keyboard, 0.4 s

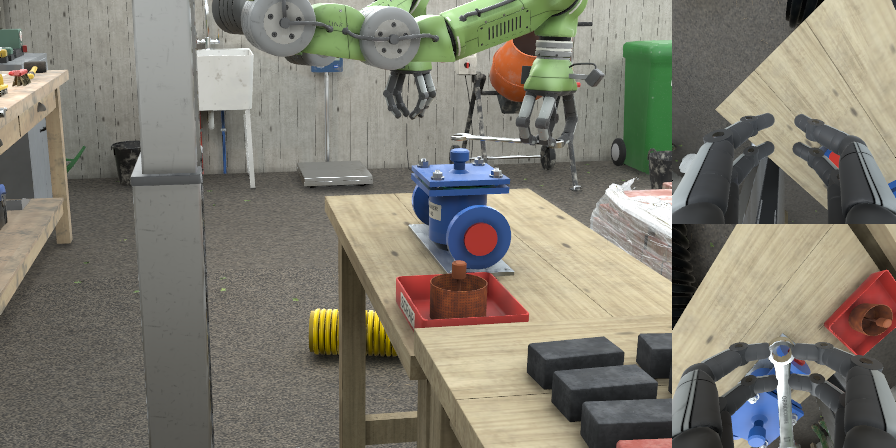R 354 279 1512, -5 100 -5, -64 -7 -77, 18, tips 19 -19 130, 18 15 129, -18 12 130, -18 -14 129. L 167 297 2064, 0 100 0, 82 0 -57, 22, tips 18 19 147, 18 -19 147, -18 -19 146, -18 19 146. Base. Camera 1315, 0 26 96, 100 1 0

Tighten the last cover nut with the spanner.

R> d1 f35 w2 x15 L> a1 r1 s1 x1
